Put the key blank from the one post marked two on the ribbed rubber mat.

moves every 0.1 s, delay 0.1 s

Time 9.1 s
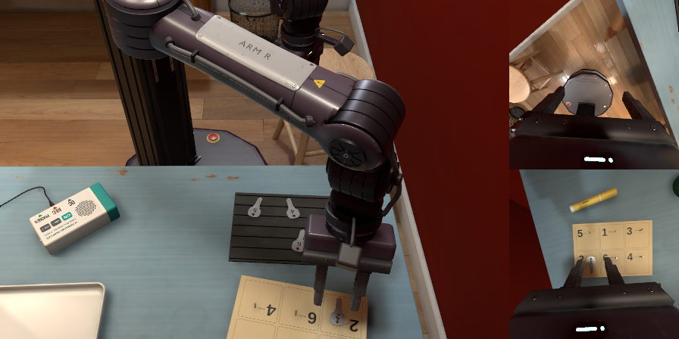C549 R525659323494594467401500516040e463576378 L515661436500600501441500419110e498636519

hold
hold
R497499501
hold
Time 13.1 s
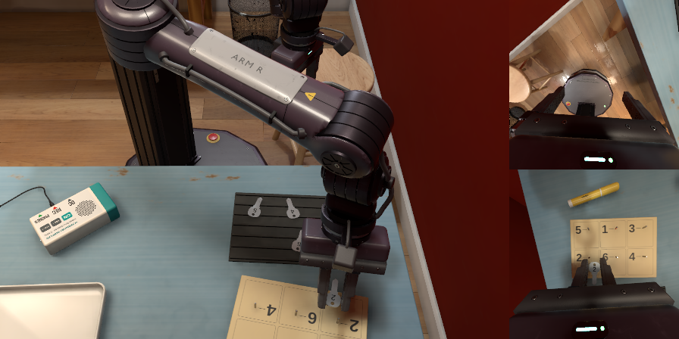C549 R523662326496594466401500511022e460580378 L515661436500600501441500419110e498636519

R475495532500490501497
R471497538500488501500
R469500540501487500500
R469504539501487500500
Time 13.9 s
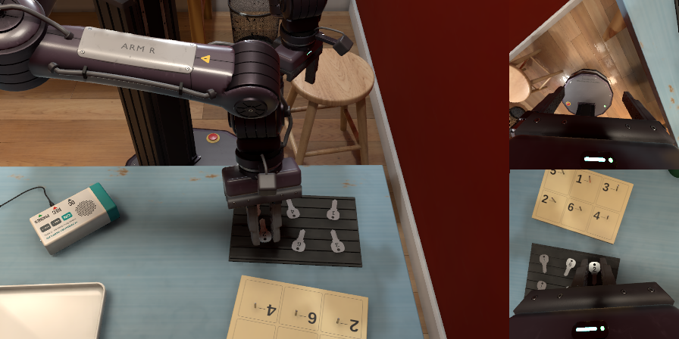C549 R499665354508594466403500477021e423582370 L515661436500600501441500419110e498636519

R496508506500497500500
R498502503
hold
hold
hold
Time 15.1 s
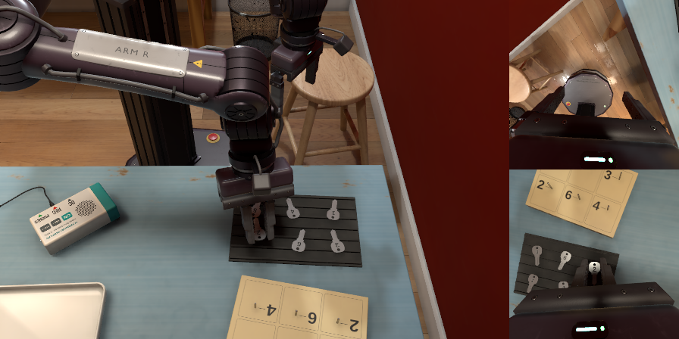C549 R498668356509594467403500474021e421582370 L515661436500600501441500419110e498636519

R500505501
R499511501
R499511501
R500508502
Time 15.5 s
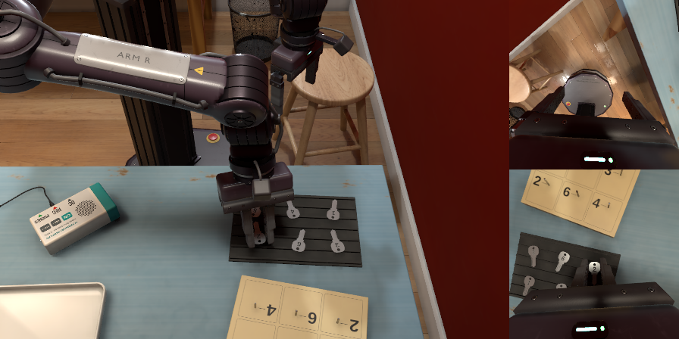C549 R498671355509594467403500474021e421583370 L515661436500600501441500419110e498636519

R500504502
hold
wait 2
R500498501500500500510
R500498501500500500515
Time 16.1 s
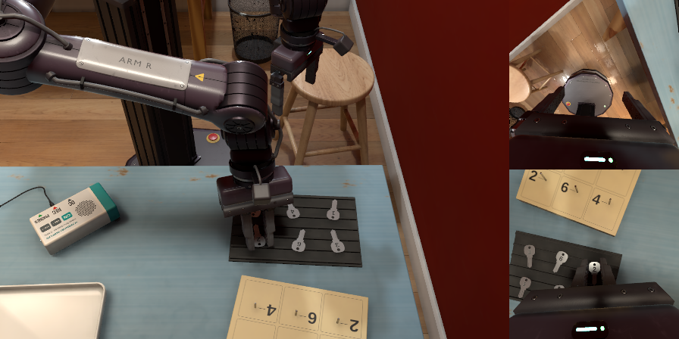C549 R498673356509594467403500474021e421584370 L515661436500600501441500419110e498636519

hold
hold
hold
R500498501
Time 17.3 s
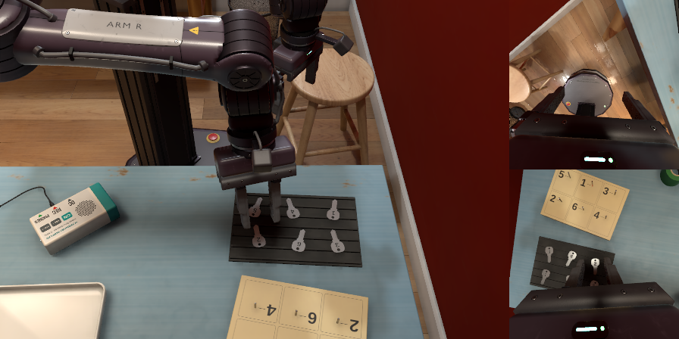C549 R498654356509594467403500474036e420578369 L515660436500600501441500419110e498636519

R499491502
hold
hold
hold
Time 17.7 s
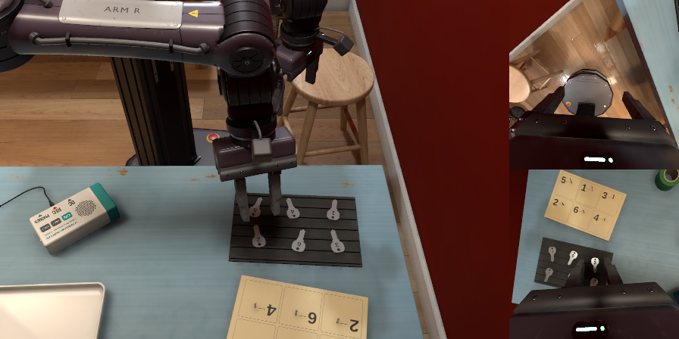C549 R498651356509594467403500474036e420574368 L515661436500600501441500419110e498636519

hold
hold
R500499501
hold
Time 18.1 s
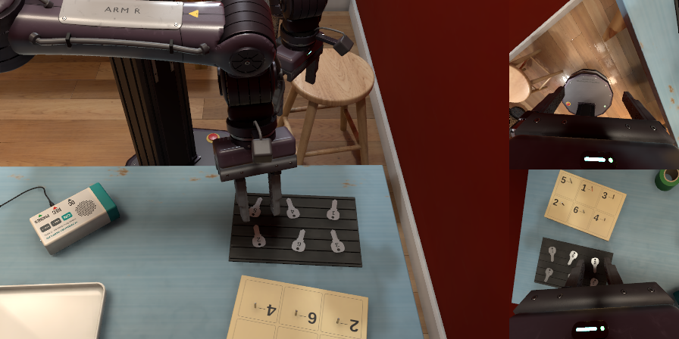C549 R498651356509594467403500474036e421574368 L515661436500600501441500419110e498636519

hold
hold
hold
hold
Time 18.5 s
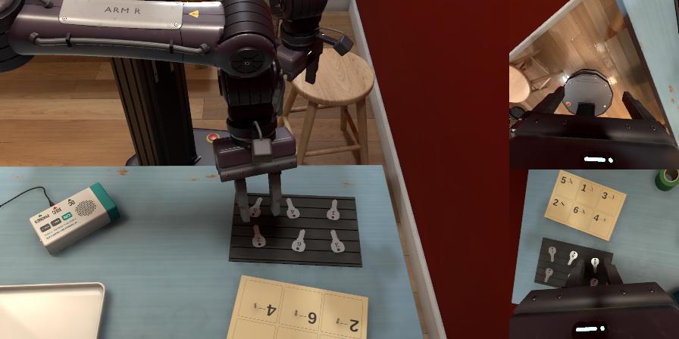C549 R498651356509594467403500474036e421574368 L515661436500600501441500419110e498636519

done
